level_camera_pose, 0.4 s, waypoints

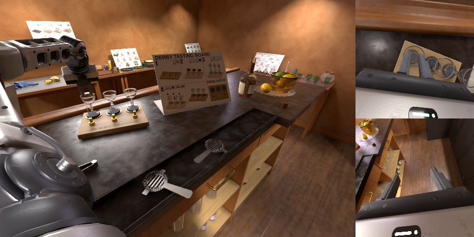R 519 136 65, 55 53 65, 76 0 -64, 76. L -392 237 645, -25 87 43, 87 1 50, 20. Base. Head 48 30. Camera 382, 0 50 87, 100 0 0
R630534266555553565576500436076 L402559411475587543587501550020 B500500500 E500500

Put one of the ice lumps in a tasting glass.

R630534266554553565577500436076 L402561411475587543587501550017 E499500
